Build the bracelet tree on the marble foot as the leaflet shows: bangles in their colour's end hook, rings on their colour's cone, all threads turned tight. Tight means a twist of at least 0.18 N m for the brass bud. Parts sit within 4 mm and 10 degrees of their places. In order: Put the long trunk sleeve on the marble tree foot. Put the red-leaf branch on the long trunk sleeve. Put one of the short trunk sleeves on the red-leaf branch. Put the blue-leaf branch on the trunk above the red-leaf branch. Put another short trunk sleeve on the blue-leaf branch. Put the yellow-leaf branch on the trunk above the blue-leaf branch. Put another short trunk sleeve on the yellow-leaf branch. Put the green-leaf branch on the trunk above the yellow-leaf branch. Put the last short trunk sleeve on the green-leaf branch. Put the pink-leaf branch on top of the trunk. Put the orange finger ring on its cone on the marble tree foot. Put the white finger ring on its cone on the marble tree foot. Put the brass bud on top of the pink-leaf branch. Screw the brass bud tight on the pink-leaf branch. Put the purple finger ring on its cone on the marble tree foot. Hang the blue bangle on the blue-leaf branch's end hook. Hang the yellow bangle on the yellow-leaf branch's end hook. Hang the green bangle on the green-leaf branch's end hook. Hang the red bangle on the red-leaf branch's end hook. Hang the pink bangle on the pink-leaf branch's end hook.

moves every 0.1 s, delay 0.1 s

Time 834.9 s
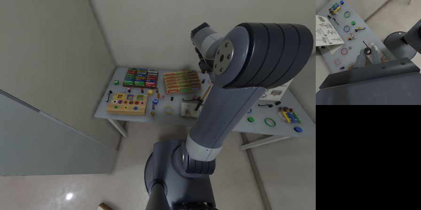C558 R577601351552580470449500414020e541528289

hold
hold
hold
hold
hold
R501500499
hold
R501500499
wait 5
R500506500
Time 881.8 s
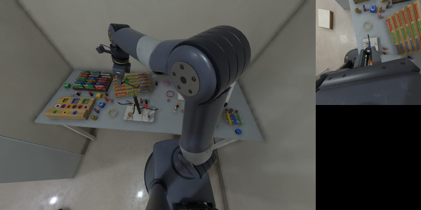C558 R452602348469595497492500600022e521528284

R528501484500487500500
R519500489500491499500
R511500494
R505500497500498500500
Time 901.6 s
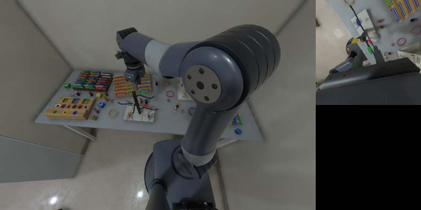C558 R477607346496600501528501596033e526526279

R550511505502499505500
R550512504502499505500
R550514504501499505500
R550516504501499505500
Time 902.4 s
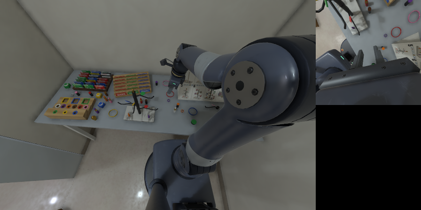C558 R520620350479598505525501597033e538524272

R547521504502499505503
R546520504502499505500
R546520504501499505500
R547521504501499505500
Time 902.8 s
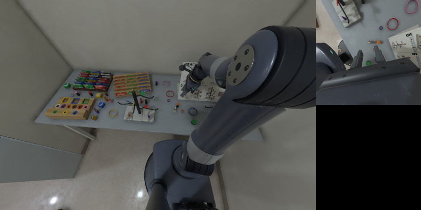C558 R541629352470595507525501597036e543526279

R547520504502499504500
R547520504502499504500
R546520504501499505500
R546521504501499505500
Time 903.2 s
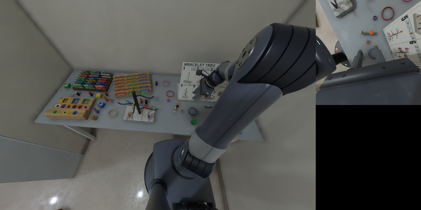C558 R564640354462592509523500597036e558532293

R546521504501499505503
R545520504501499505500
R546520504501499505500
R546520503502500505500
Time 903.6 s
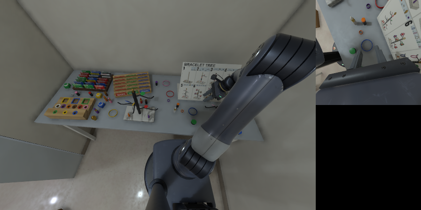C558 R585649356454588509521501598039e574542302

R546520503502500505500
R546520504501499505500
R546520504501499505500
R545520503501499505500
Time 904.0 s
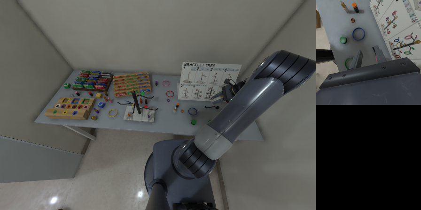C558 R605658357446584511520500598039e591557307

R538516503501499504500
R529512502501500503500
R518508501
R507503500
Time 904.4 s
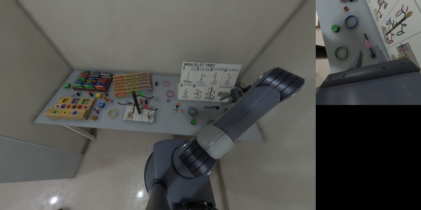C558 R620665358441580511519500598039e601569309

R501500500500500500500
hold
hold
hold
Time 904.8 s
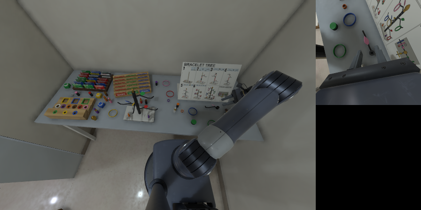C558 R622665359441580511519500598039e601570309

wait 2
R498499500
hold
R498499499
hold
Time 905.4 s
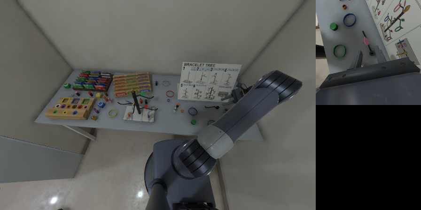C558 R621665359441580511519500598039e601570309

hold
R500508501
R500518501
R500523500
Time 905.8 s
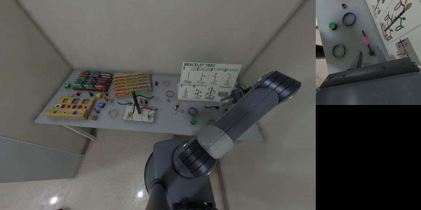C558 R621668359441580511519500598039e601570310

R500523500
R500523500
R499521500
R499520499
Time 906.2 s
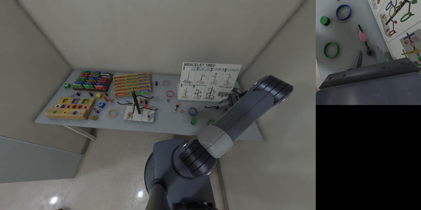C558 R621678359441580511519501598039e604577312

R500516499
R500509499
hold
R499500500
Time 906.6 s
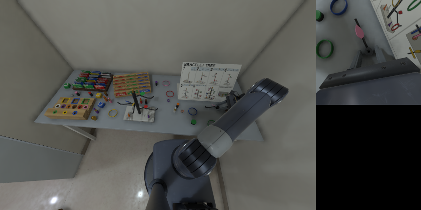C558 R621684359441580511519500598039e606582313

R499500500500500500478
hold
hold
hold
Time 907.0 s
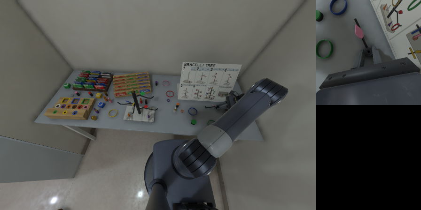C558 R621684359441580511519501598023e606582313

hold
hold
R499487499501500500494
R499473499
R496461499500500500500
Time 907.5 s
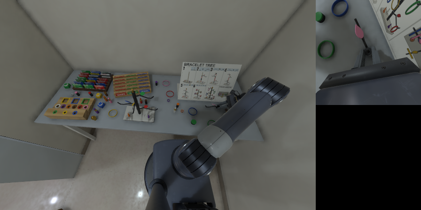C558 R621681359441580512519500598022e605580312

R490454499
R477456497
R464461496
R457468495
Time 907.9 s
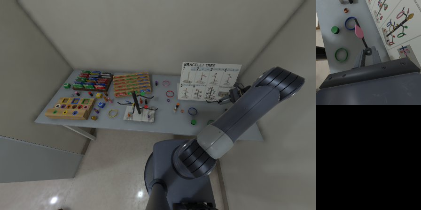C558 R612660358441580512519500598022e595561308

R453471495
R452471495
R452472495500501500500
R454473495
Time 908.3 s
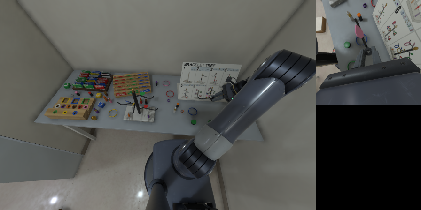C558 R591648356442580512520500598022e581546303

R453472495
R454472495
R453472495
R454473495
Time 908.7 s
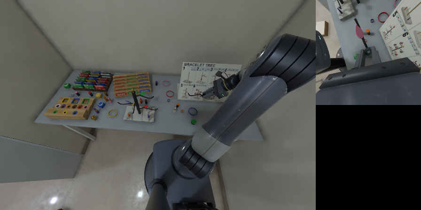C558 R570636355442580512520500598022e565535295

R454473495
R453472496
R454472496
R455472495500500501500
